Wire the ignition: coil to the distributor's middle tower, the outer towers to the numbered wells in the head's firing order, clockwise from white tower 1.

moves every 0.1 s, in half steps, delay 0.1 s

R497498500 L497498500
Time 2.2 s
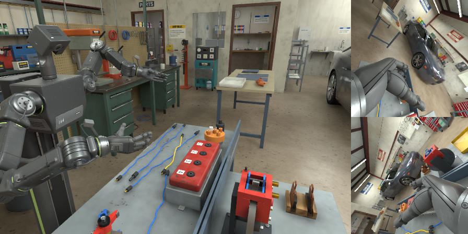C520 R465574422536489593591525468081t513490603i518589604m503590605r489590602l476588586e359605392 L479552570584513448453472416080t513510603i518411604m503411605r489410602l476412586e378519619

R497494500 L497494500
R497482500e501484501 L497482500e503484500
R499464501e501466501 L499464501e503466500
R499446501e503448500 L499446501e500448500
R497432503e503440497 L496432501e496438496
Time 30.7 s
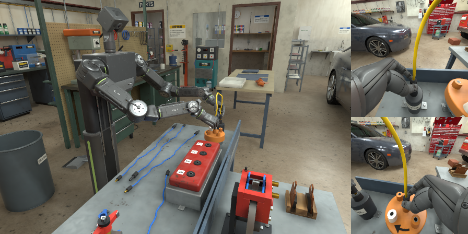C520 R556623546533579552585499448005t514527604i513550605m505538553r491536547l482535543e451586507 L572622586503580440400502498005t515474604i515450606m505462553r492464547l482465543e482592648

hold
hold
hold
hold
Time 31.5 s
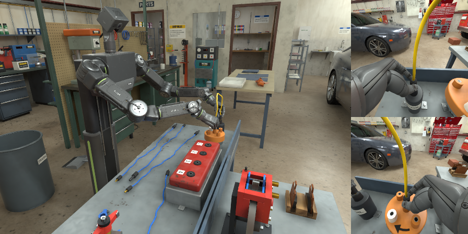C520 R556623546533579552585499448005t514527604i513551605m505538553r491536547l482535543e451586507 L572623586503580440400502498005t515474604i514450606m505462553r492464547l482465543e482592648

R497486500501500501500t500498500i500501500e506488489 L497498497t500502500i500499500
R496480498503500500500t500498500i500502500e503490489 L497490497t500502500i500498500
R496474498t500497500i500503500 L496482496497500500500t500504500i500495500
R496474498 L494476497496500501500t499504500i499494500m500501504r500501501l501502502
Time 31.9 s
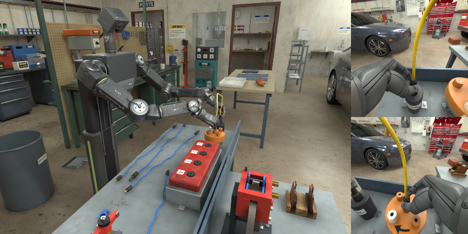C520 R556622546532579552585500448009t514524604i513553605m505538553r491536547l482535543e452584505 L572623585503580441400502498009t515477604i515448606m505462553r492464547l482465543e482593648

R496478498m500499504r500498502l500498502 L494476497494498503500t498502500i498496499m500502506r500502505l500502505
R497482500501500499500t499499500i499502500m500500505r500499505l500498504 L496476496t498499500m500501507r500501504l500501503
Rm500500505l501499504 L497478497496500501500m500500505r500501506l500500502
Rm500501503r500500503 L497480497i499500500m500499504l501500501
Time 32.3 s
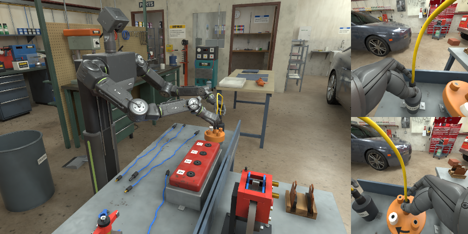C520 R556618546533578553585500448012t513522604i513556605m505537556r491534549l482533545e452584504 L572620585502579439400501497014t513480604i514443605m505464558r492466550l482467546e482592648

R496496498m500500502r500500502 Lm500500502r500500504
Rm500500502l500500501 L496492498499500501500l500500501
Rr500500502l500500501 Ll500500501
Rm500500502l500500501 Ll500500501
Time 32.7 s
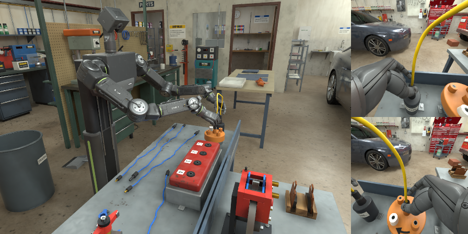C520 R556618546533578553585500448013t513522604i512557605m506538559r491534553l482533548e452584503 L572618585502578438400500497013t513479604i513443605m505464562r492466555l482467548e482591649

Rr500500502l500500501 Ll500500501
Rl500500501 Ll500500502
R497500500t500504500i501495500m500499502l501500502 L499498499t500496500i500504500
R497502500501498501500 L499500499
Rt500504500i500495500 L499502499t500496500i500504500
R497502500t500504500i500495500 L499502499499498499500t500496500i500504500
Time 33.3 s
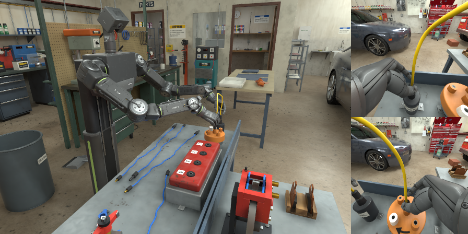C520 R556618546533578554585500448008t513524604i513554605m506537562r491534555l482533550e452584504 L572617585502578437400500497009t513476604i513445605m506464562r492466556l482467550e482591648

R497502500i500495500 L497502500i500504500
R497502500t500504500i501495500 L497502500t500496500i501504500
R497506500500500497500t500504500i501495500 L497506500501500499500t500496500i501505500
R497512500499500496500t500504500i501495500 L496512498502500496500t500496500
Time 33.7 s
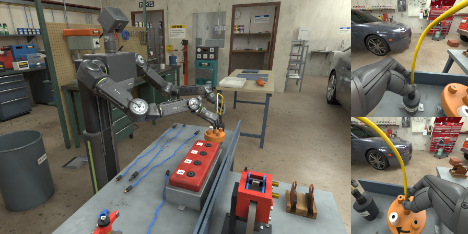C520 R556619546532578554586501449002t513528604i513549606m506536563r491534555l482533550e452584504 L572618585502577437400500497003t513472604i513449605m506464562r492466556l482467550e482592648

R496520498497500494500t499504500i500494499 L496518498502500493500t499496500i500505500
R496528498495500491500t499505500i501493498 L496524498501500489500t500496500i499500500
R497534500493500490500t499501500i501493498 L497532500501500489500i500504499
R497540500493500490500t499507498i501492498m500500499l500500499 L497538500501500489500t500490497i502510497m500500499r500500498l500500499
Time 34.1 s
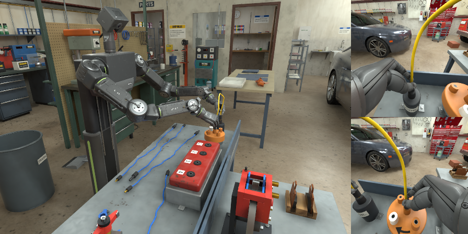C520 R556620546535577553586497449000t514530605i514545606m506536563r491534555l482533550e451585504 L572619585505578437400504497000t513469605i513453606m505464562r492466556l482467550e481593648

R500544500495500494500t499510496i501489496m500500498r500500498l500500498 L499542499500500492500t500485494i503516494m500500497l501500498
R500542500t499511497i501489496m500500497 L501542499502500496500t500483493i503517493r500500497
R499544501m500500497r500500498l500500498 L500536500i501517493m500500497l501500498
Rt499512496i501488496m500500497r500500498l500500498 L503536500m500500497r500500498l500500498
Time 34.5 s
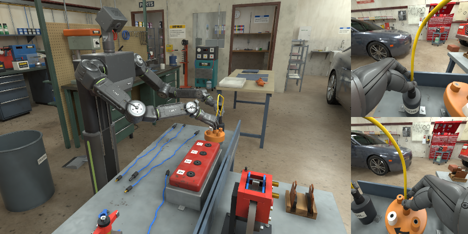C520 R556621546540576552586490449000t515529605i515544606m506537561r491534554l482533549e450586505 L572621584511576436401511497000t516467604i515453606m505464560r492466553l483467548e479594648

R501536501t499513495i502487495m500500497r500500498 L504530502503500506500r500500498l500500498
R503526500499502511500t499514495i502485494r500500498l501500498 L504516499502500509500t498486495m500500497r500500498l500500498
R504510502502502514500t498515494i501483493m500500497r500500498 L506502497502500514500
R506494503506500519500t496509497i497489496r500501498l500501498 L507488499502500520500m500500498r499500498l500500498
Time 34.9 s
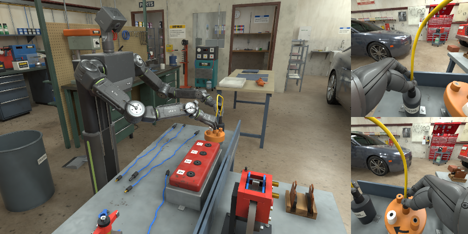C520 R555622546540576551585490449000t517531605i518545606m506537557r492534552l482533547e450587505 L571622585511576436401511496000t517466604i517452606m506464556r492466551l482467546e479595648

R504490502506500516500i499489496m500500499l500501499 L504482499501500518500
R500492500505500512500m500500501 Lm500499498r500499498l500499498
Rl500500501e509486495
R496494501r500500501 Lr500499499
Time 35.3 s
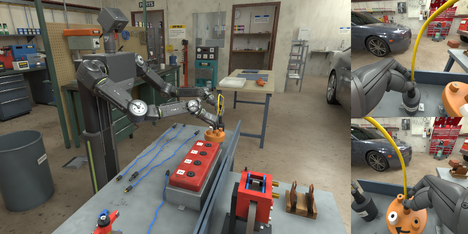C520 R556621546534577554586499448000t514530605i514544606m506537556r492535550l482534545e451585505 L572621584503578437400502496000t514468605i517456605m506463554r492466549l482467544e481593648

Rt499511497i501489496m500500501 Lr500499499l500499500
Rt500512496i502488495
Rt500514496i502487495m500500499r500500499l501500499 Ll500499500
Rl500500499
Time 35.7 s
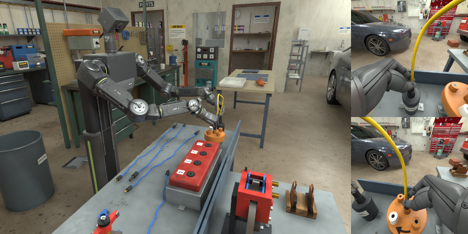C520 R556620546533578554586500448000t513530605i514544606m506537557r492535551l482534546e452584504 L572620584503577437400501496000t513467605i516457605m506463553r492465548l482466543e481593648

R496496498t500507497i501493497m500500501r500500501l501500500 L499492501t501492497i499506497m500500502r500500501l500500501
R496494498t500495499i500507500m500500504r500500503l500500502 L499490501t500506499i497492500m500501506r500502503l501502503
Rt500487500i499516500m500500505r500500503l500500503 Lt501515500i497482500m500501507r500501504l501502506
R494494497t500486500i499518499m500500505r500501503 L496492504t501516500i498480501m500501506
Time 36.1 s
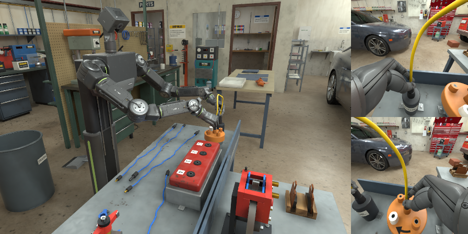C520 R556620546533577554586500448000t512529605i514546606m506536558r492535551l482534546e452584504 L572620584503577437400501496000t512469604i515456605m506463555r492465549l482466544e481593648

R492494491t500490500i499512500m500500502r500500502 L494496508i498487500m500500504r500500502
R488492481t500496500m500500501l500500501 L497494514t500505500r500500502
R479482468499500499500i500501500 L496486525t500501500i500499500l500500501
R469472458496500496500r500499501 L491474538503500497500r500500502
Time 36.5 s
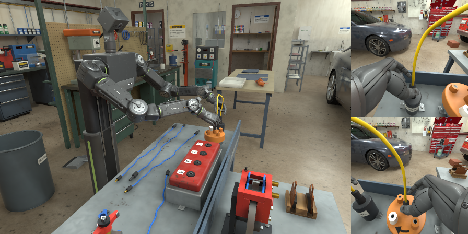C520 R556619545533578554586500448021t512516605i512563606m506536562r492535554l482534548e451584502 L572619586503577437400501496021t513484605i512437605m506464562r492466553l482467549e481592649

R456460443488500490500 L478460544508500490500t500499500i500501500
R445450431478500482500 L467448547512498481500i500501500r500500502
R434442419469500475500l501499501 L454440545518498473500
R426438413463500469500 L446436539521496467500
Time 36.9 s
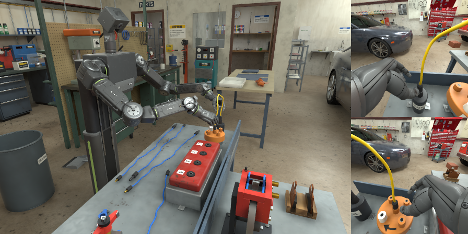C520 R550614537537579549585492448021t512516605i513563605m506536562r492534555l482534549e446586493 L570613592507579439400506496020t513484605i512437605m506464562r492466555l482467550e479590656

R430442418463500469500e433502421 L446440533520496466500
R442452431469500475500 L454448526518498470500
R461470454480500484500 L470466517
R480484478489500491500 L485482508506500489500
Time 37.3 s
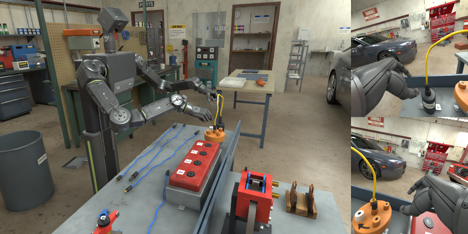C520 R540604523550580533582469452021t512516605i513563605m506536562r492534555l482533550e434587480 L563604599523583449403524496020t513484605i513438605m506464562r492466556l482467550e471589665

hold
R497498497
L497498500500500500500
hold
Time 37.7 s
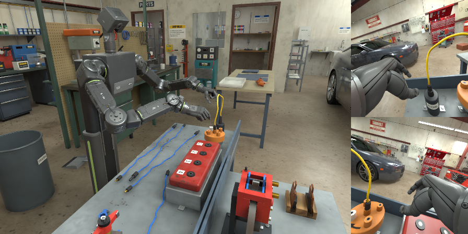C520 R538603520553579530581463454021t512516605i513563605m506536562r492534555l482533550e432587477 L562602600527583451404529496020t513484605i513438605m506464562r492466556l482467550e469589666

Lt500501500i500499500m500500501
Lt500506501i501492501m499499510
Lt500516501i504482501m498488529
Lt500522499i505480500m499463539
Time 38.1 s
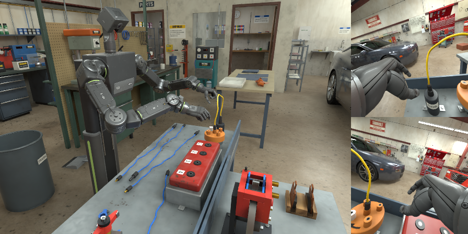C520 R538603520553579530581463454021t512516605i513563605m506536562r492534555l482533550e432587477 L561602600527583451404529496027t513487605i513432606m505464569r492466556l482467550e469589667

Lt500520498i505484499m501451530
Li504490498m502460512
Lm501479501
hold
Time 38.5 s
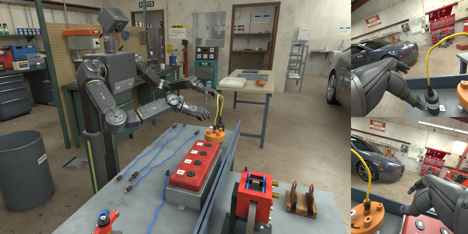C520 R538603520553579530581463454021t512516605i513563605m506536562r492534555l482533550e432587477 L561602600527583451404529496080t513509604i519412605m505414606r492466556l482467550e469589667

hold
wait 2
R482502489496502498500 L490502498503500494500t500492501i500507501m500504500
R464506479490504495500 L482506498506502489500t500487501i500512501m500510500
R438512462483508494500 L469514496509504481500t500485501i500514501m500512500
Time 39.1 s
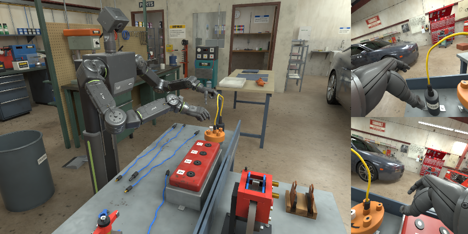C520 R537603520553580528580463454021t512516605i513563605m506536562r492534555l482533550e431587477 L561602600528583452405530497079t513506604i520415605m505413605r492466556l482467550e469589667

R415516445478510491500 L459520497513506472500t500488500i500512500m500512500
R393522430471512489500e399512454 L448526496516508464500t500488500i500512500m500512500
R376526421465514486500e381506449 L441530495519510458500t500494500i500510500m500512500
R368530415462516486500e369498452 L437532493520510454500t500494500i500505500m500505500
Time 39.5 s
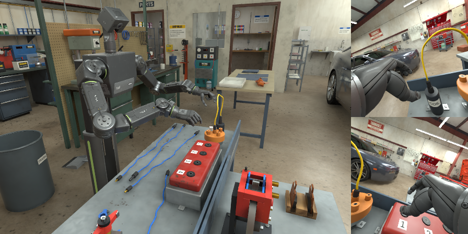C520 R523606510559579515576452455021t512516605i513563605m506536562r492534555l482533550e420590472 L555606600539581456410544503046t513489605i520432605m505429605r492466556l482467550e462593667

R364530413461516484500e365490456 L435534494520510454500i500503500m500505500
R362530412461516484500 L435536494520510454500t500497500m500502500
R362532412460516485500 L436538496523510454500t500499500
R362532412460516485500 L438540494526510457500m500501500
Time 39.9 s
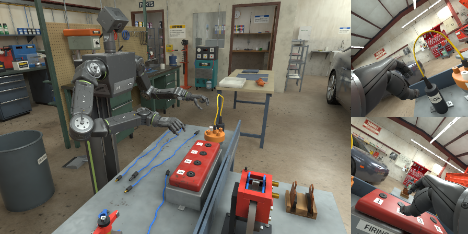C520 R502610495566575493567437460021t512516605i513563605m506536562r492534555l482533550e398589464 L546611599557573463425565514037t513485605i520436606m505435605r492466556l482467550e446600665

R364534413459516488500e389448474 L441544492531508463500
R369538416460518498500e409442475 L450548486539502478500
R380544422463522512500 L461550481544496492500
R401548436469524531500 L473550479547490504500
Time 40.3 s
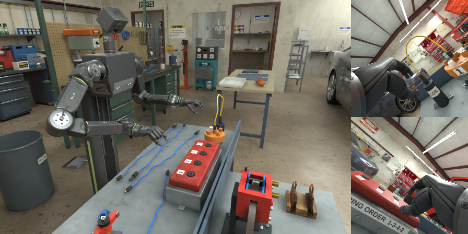C520 R480616480568568471560426470021t512516605i513563605m506536562r492534555l482533550e379581460 L537618597569568474439573530036t513485605i520436606m505436605r492466556l482467550e432606658

R420552448474526546500 L481546479546486509500
R437552458479528554500 L487546480548486513500
R445552464480528559500 L487546480549486515500
R449552465483528559500e497522514 L487546480549486515500
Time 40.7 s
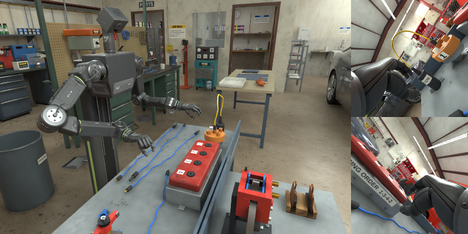C520 R467624471545575452572438470021t512516605i513563605m506536562r492534555l482533550e373576458 L534626595566575498433561543036t513485605i520436606m505436605r492466556l482467550e431609654

R451552467483526559500e493536525 L485546478547484516500
R451554467483526559500e485554540 L485546478546484515500
R452554468483526559500e471580569 L485546478546484515500
R453554470483528559500e464606606 L488548481547484516500
